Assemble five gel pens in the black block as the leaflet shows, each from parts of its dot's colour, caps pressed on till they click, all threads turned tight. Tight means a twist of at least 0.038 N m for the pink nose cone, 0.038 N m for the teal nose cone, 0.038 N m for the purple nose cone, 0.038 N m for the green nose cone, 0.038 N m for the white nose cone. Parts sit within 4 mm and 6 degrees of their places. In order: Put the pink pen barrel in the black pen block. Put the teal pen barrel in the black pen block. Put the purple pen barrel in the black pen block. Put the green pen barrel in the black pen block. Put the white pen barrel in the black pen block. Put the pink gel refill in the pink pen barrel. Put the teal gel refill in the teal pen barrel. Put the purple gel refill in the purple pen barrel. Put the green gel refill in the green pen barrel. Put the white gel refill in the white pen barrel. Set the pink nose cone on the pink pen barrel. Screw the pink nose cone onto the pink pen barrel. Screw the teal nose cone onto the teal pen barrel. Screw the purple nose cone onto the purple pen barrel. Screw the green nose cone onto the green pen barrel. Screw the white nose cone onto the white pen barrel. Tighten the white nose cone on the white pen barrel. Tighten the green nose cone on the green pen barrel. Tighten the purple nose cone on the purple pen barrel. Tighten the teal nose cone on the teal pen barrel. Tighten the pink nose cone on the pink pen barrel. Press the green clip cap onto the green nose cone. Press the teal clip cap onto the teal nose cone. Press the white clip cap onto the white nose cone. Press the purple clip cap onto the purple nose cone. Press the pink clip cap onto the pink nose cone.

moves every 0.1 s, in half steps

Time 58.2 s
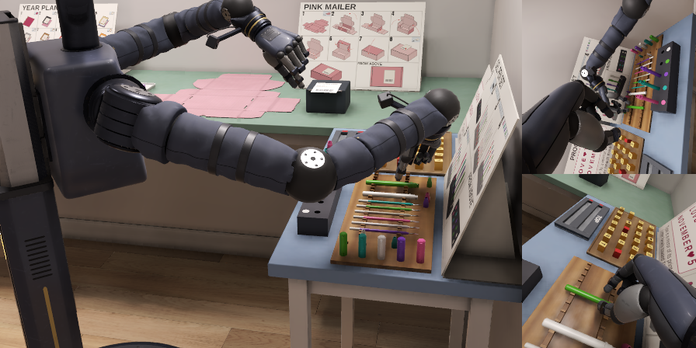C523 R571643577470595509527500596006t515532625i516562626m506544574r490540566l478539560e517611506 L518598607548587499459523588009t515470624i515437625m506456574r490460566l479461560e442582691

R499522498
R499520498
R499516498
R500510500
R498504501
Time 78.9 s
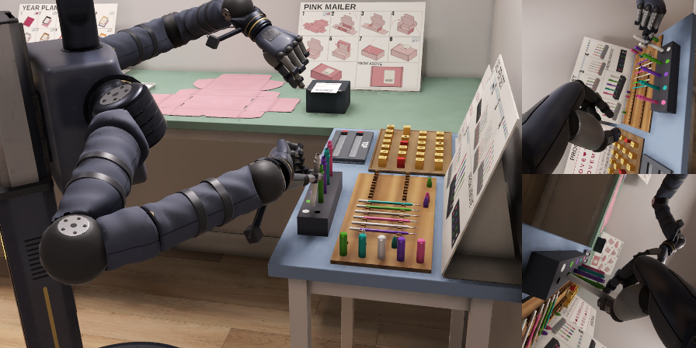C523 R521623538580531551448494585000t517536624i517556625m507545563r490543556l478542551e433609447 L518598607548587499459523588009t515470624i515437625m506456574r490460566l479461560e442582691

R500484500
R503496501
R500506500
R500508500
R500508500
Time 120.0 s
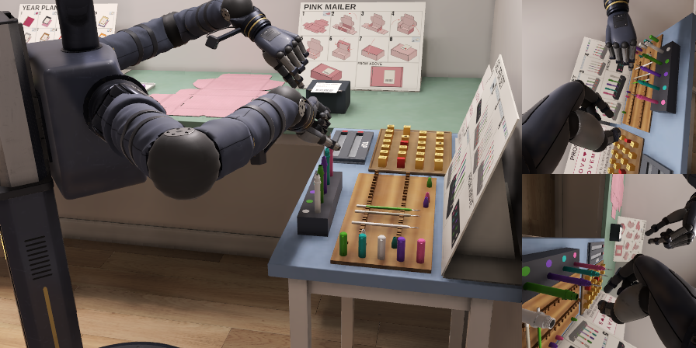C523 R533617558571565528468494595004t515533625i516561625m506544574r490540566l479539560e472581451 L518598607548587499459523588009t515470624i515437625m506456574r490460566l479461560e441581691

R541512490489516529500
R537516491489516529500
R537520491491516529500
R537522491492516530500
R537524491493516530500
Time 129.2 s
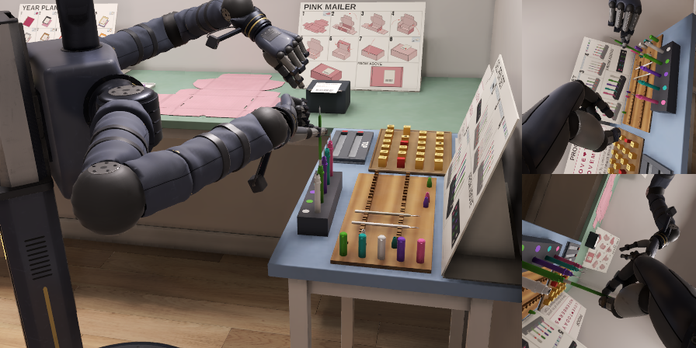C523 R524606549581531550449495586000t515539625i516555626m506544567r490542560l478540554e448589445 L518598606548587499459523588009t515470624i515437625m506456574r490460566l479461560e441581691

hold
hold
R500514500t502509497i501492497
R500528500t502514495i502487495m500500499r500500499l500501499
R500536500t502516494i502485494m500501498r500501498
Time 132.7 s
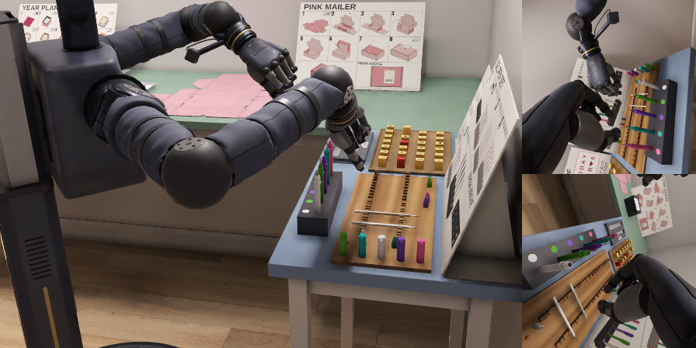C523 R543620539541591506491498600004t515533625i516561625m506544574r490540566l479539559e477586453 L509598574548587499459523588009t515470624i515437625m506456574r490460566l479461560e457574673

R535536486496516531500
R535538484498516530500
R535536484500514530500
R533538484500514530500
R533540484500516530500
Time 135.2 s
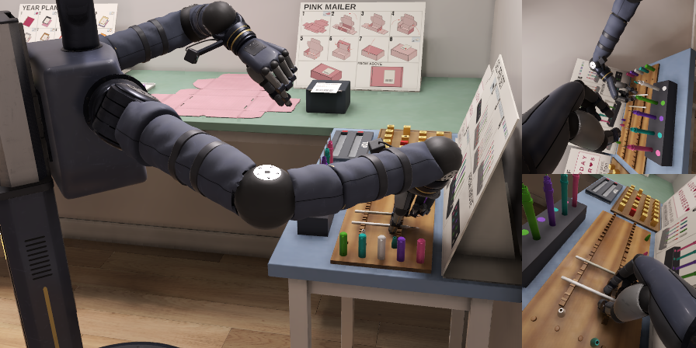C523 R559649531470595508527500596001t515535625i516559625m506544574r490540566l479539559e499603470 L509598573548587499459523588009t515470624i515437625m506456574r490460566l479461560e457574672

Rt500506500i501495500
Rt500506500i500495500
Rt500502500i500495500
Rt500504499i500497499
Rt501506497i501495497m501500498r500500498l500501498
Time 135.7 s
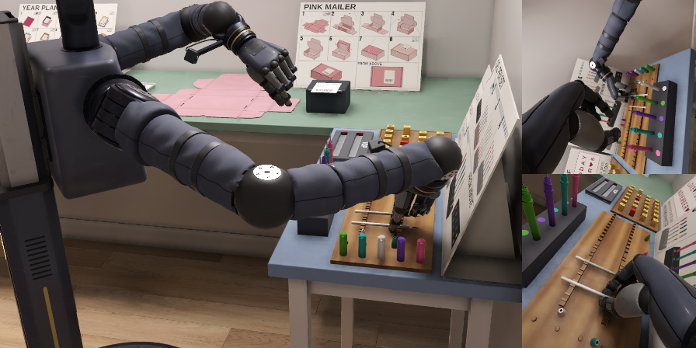C523 R559649531470595508527500596000t515538625i516555626m506544574r490540566l479539559e499603470 L509598574548587499459523588009t515470624i515437625m506456574r490460566l479461560e457574672

Rm501500497r500500497l500500497
Rt500509498i501493498
Rt500508498m500500497r500500497l500500498
hold
R500498500m500500497r500501498l500501498
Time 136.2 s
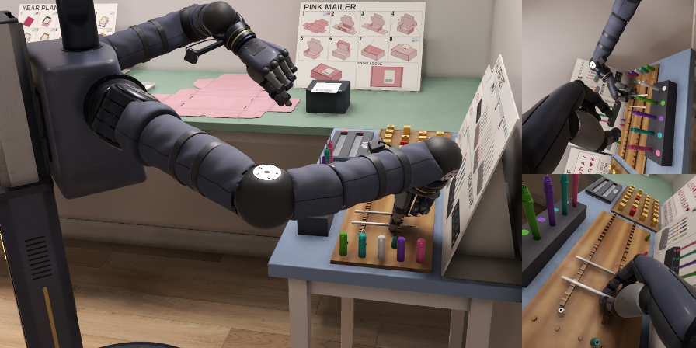C523 R559649530470595508527500596000t515539625i516555626m507544570r490540562l479539556e498603470 L509598573548587499459523588009t515470624i515437625m506456574r490460566l479461560e457574672

R500492500
R498486501499500498500
R491476503497494486500m500500499r500501499
R485466505495488474500
R479458505494486470500 L498498501
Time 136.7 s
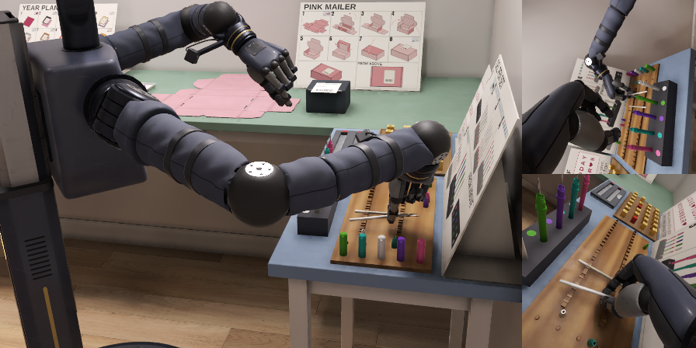C523 R557643531483598504521500598000t515540625i516556626m507544568r490541560l479540554e496601467 L509598573548588499459523588009t515470624i515437625m506456574r490460566l479461560e457574672

R474458505494484470500
R470460506496484470500
R468460507496484470500
R468460505498486469500
R468462505500486468500
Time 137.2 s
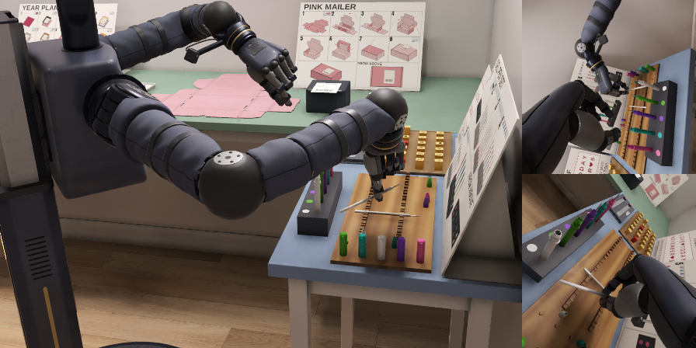C523 R550631532512599500507500600000t515540625i516556626m507544567r490541560l479540554e487593459 L509598574548588499459523588009t515470624i515437625m506456574r490460566l479461560e457574672

R468464505500484468500
R468464505500484470500
R468464507502484470500
R467464507504484469500
R466464505504484469500
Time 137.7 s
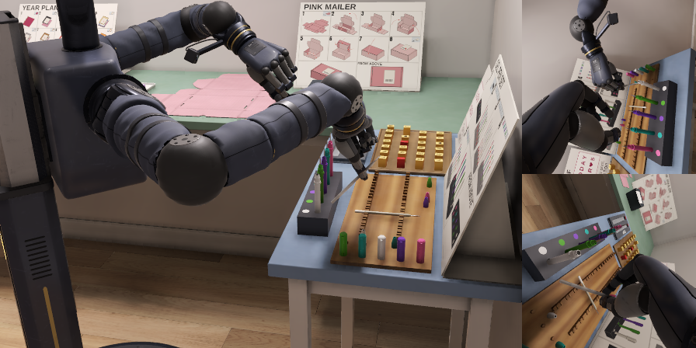C523 R542621534541591505491498600000t514540625i516556626m507544567r490541560l479540554e475583452 L509598574548588499459523588009t515470624i515437625m506456574r490460566l479461560e457574672

R465466504505484471500
R467466503507484470500
R468468505507484470500
R468468505508486470500
R467468503509484471500
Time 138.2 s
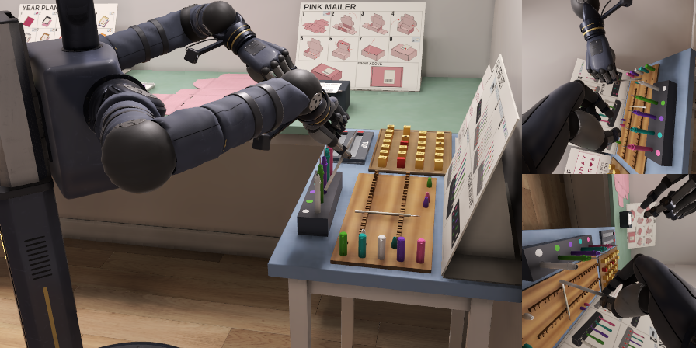C523 R534611536564575518476497597000t514540625i516556626m507544567r490541560l479540554e459576447 L509598574548588499459523588009t515470624i515437625m506456574r490460566l479461560e457574672

R466468501509484471500
R470468504511484471500
R470468504511484471500
R468470505513484470500 L501500502500498500500
R470474504514484472500
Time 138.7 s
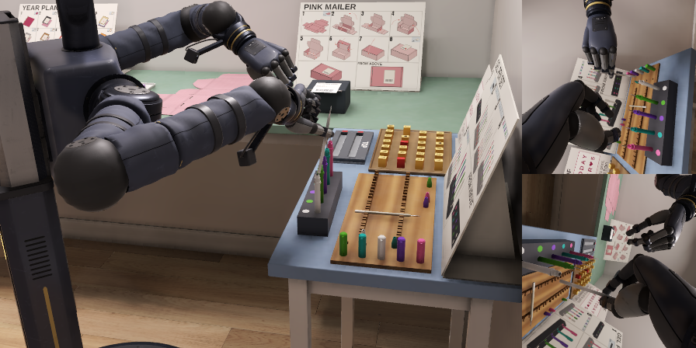C523 R526602537578551536461496592000t514540625i516556626m507544567r490541560l479540554e444580445 L509598574548588499459523588009t515470624i515437625m506456574r490460566l479461560e457574672

R473478501514482474500
R481486500514482474500
R487496500514484474500
R494506500509490484500
R498512501
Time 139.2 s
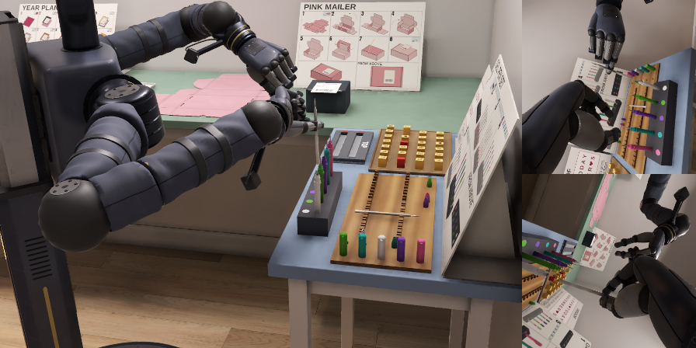C523 R522599538581530551449494586000t514540625i516556626m507544567r490541560l479540554e436595444 L509598574548588500459523588009t515470624i515437625m506456574r490460566l479461560e457574672

R501514502
R500510500
R500504500
hold
R500500500 L499500498
hold
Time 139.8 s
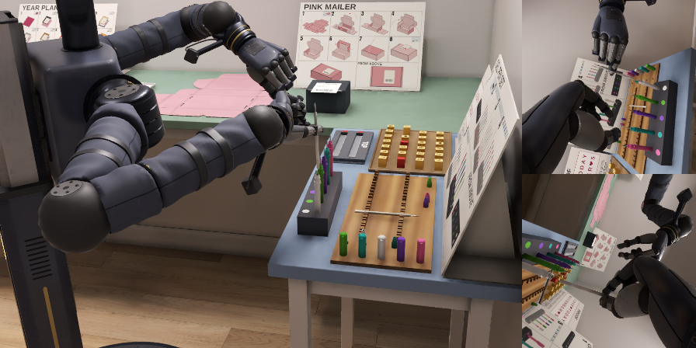C523 R522601538581531550449494586000t514540625i516556626m507544567r490541560l479540554e436595444 L509598574548588499459523588009t515470624i515437625m506456574r490460566l479461560e457574672

R499500498
R501502497503502503500
R501504497506500506500e501518502
R501506497t502507499i501492498
R500510500501500502500e501516502
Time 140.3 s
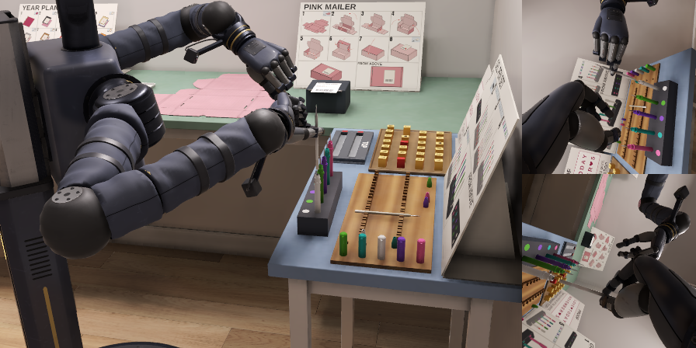C523 R522602537580531551449491585000t514540625i516556626m507544567r490541560l479540554e436598445 L509598574548587500459523588009t515470624i515437625m506456574r490460566l479461560e458574672

R500512500
R499510503
R499510503
R500510500
R500512500
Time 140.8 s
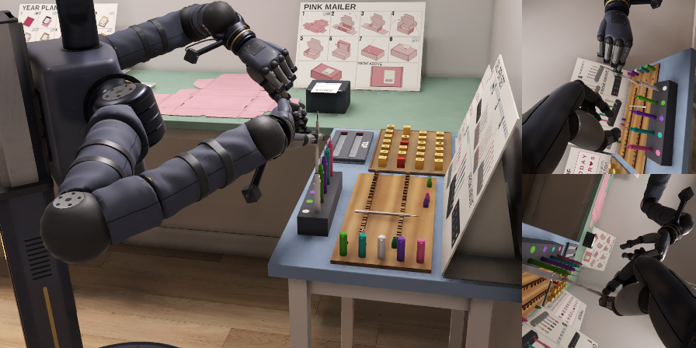C523 R522605537580532551449491586000t514539626i516555626m507544567r490541560l479540554e436599445 L509598574548587500459523588009t515470624i515437625m506456574r490460566l479461560e458574672

R500516500
L501500502
R500502500
hold
hold
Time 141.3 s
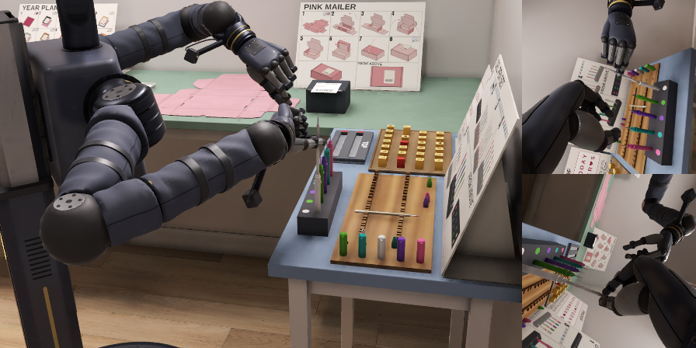C523 R522607537580532551449491586000t515539626i516555626m507544567r490541560l479540554e436600445 L509598574548587500459523588009t515470624i515437625m506456574r490460566l479461560e457574672

R500512500t501509497i502491497
R500526500t501514495i502486495m500500499r499500499l500501499
R499536498t502517493i503483493m500501498r499501498l500501498
R499542496m500500497r500501497e491530505 L499500498
R499542496m500500497l500501498
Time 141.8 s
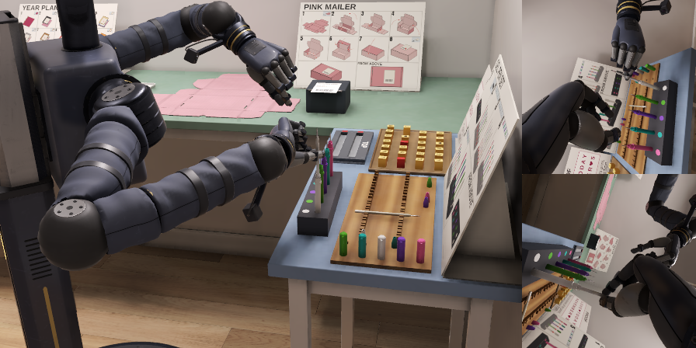C523 R522614537580532551449491586000t515540625i516554626m507544566r490542558l478541553e434604446 L509598574548587500459523588009t515470624i515437625m506456574r490460566l479461560e457574672

R499540498m500501498r500501498
R500532500
R498522501t502513496i502488496m500500499e498516505 L499500503
R498510501t501504499i501496499m500499500
Rt500499500i500501500r500499501
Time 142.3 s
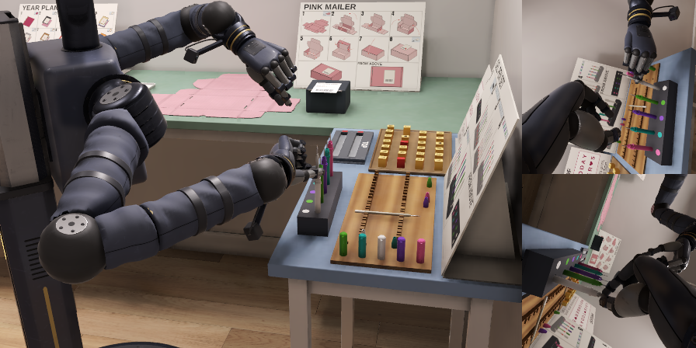C523 R522622537580532551449491586000t515540625i516555626m507545563r490543557l478542551e433608447 L509598574548587500459523588009t515470624i515437625m506456574r490460566l479461560e457574672

R500500500t500498500i500502500
Rt500497500i499503500
Rt500496500i499504500
Rt500495499i499505499m500501504r500500503l500499501
Ri500503499m500499504r500500504l501497503
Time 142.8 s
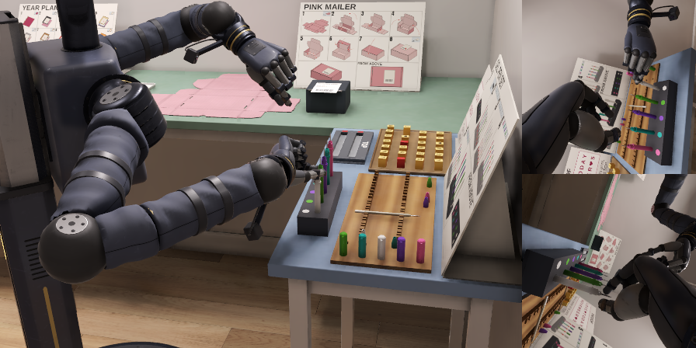C523 R522622537580532551449491586002t514534625i516559626m507544564r490542558l478542552e433608447 L509598574548588500459523588009t515470624i515437625m506456574r490460566l479461560e457574672

Rt501498500m500498505r500499503l500499503
Rt501500500m499499506r500500502l501499505
Rr500500502
Rm500501504r500500502l501499504
Rr500500502l500500502
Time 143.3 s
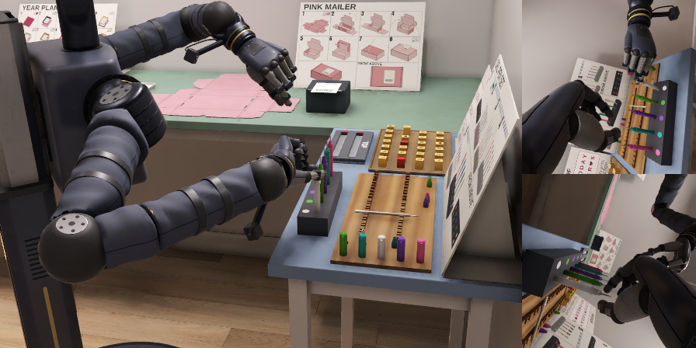C523 R522622537580532551449491586004t515533625i516561625m506543572r490541563l479539558e433608447 L509598574548588500459523588009t515470624i515437625m506456574r490460566l479461560e457574672

Rm500500502r500500502l500500502
hold
hold
R500494500r500499501 L500494500
R500482500e500486500 L500482500e500482500
R498470501r500499501e500470500 L500470500e500468500
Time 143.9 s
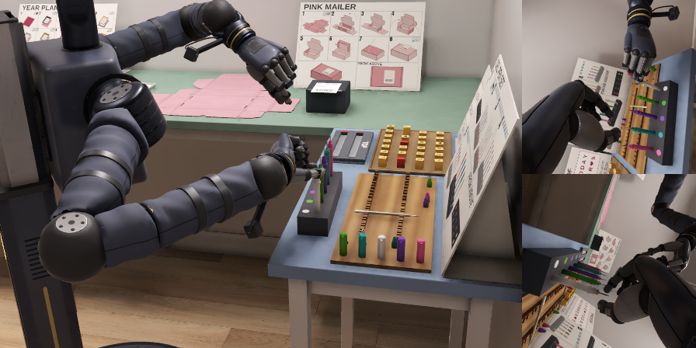C523 R522620537580532551449491586004t515533624i516561625m506543574r490541565l479539560e433607447 L509596574548588500459523588009t515470624i515437625m506456574r490460566l479461560e457573672

R498462501e500462500 L500462500e500460500
R500454500e500460500 L500454500e500456500
R500450500e500456500 L500450500e500454500
R500452500e500456500 L500452500e500454500
R500458500e500456500 L498456501e498456501
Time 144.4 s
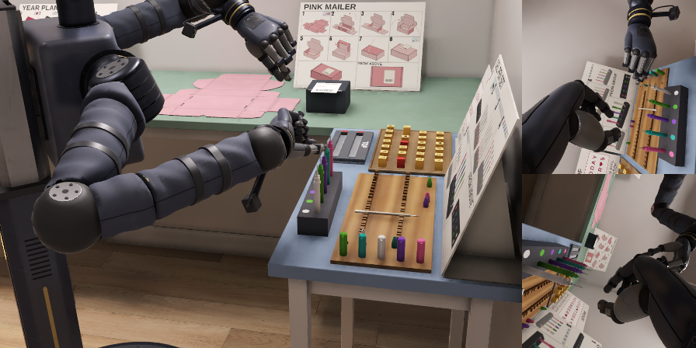C523 R522608537580532551449491586004t515533624i516561625m506543574r490540566l479539560e433595447 L509584574548588500459523588009t515470624i515437625m506456574r490460566l479461560e457560672

R500460500e500458500 L498458501e498460501
R500462500e500462500 L500462500e500464500
R501460502e500464500 L500462500e500462500
R500458500e500460500 L500460500e500460500
R498462501e498460501 L500462500e501462502
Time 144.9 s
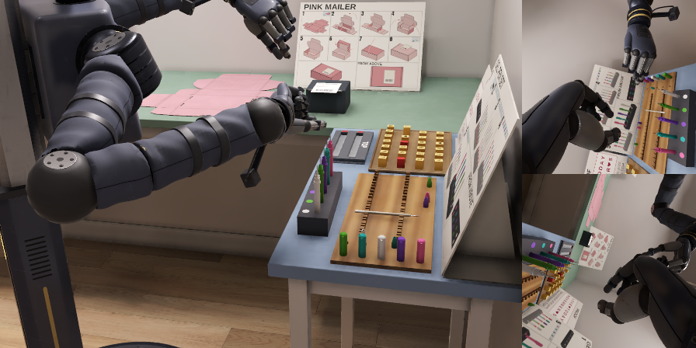C523 R522596537580532551449491586004t515533624i516561625m506543574r490540566l479539560e433584446 L509572574548588500459523588009t515470624i515437625m506456574r490460566l479461560e457549672

R498460501e500460500 L500460500e500460500
R500462500e500462500 L498462501e498462501
R500464500e500464500 L500464500e498464501
R500468500e500466500 L500468500e501466502
R500464500e500464500 L500464500e501464502
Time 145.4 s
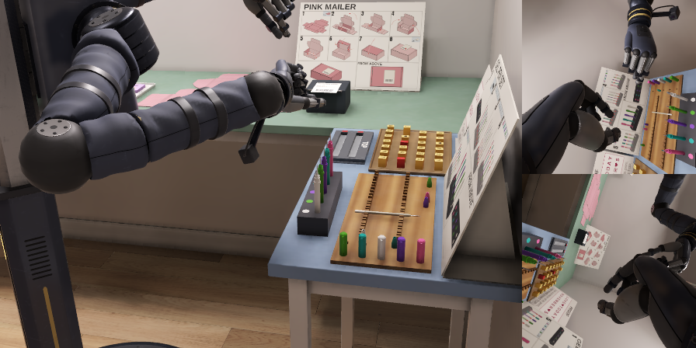C523 R522586537580532551449491586004t515533624i516561625m506543574r490540566l479539560e433574446 L509562574548587500459523588009t515470624i515437625m506456574r490460566l479461560e457539672

R500462500e500464500 L500462500e501464502
R500462500e500464500 L500462500e500464500
R500468500e500466500 L498468501e501466502
R500478500e498468501 L498478501e501472502
L501492502e501486502
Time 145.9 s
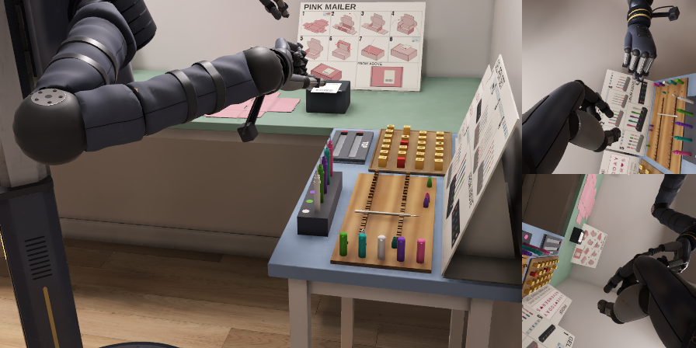C523 R522577537580532551449491586004t515533624i516561625m506543574r490540566l479539560e433564447 L509553574548588500459523588009t515470624i515437625m506456574r490460566l479461560e457530672

hold
hold
L500498500
hold
hold
hold
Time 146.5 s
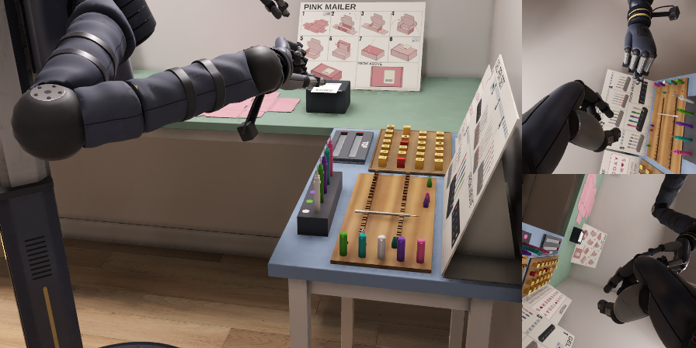C523 R522577537580532551449491586004t515533624i516561625m506543574r490540566l479539560e433563447 L509553574548587500459523588009t515470624i515437625m506456574r490460566l479461560e457529672

R500502500497500503500
R501506497493500505500
R504510494490500508500e513484495
R506514494485500512500e521480495
R508516493482500515500e528474495
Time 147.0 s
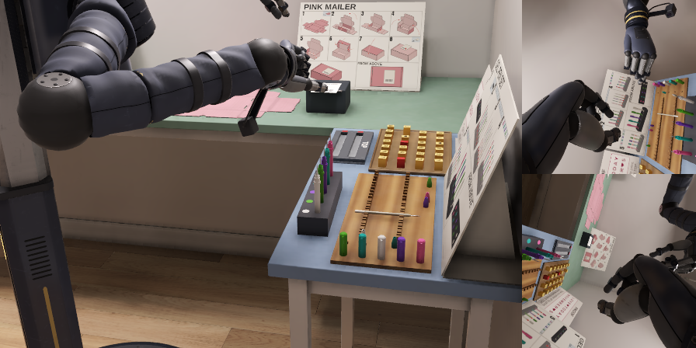C523 R523580535577543548449495586004t515533624i516561625m506543574r490540566l479539560e436560446 L509553574548587500459523588009t515470624i515437625m506456574r490460566l479461560e457529672

R509518490481500517500
R513520489477502519500
R515522488473506520500
R519522489473508520500
R523520492473510520500
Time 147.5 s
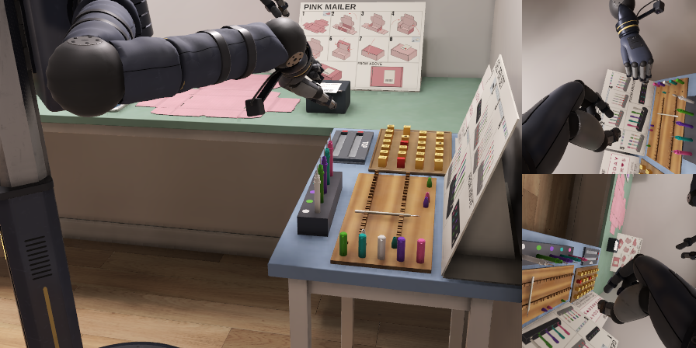C523 R527587532569565532453506588004t515533624i516561625m506543574r490540566l479539560e447549445 L509553574548587500459523588009t515470624i515437625m506456574r490460566l479461560e457529672

R528520495471514521500
R531518498473518520500
R535516503477520519500e569476516 Le500500500
R537514510478524516500e570476520
R540514518481528513500e574492525
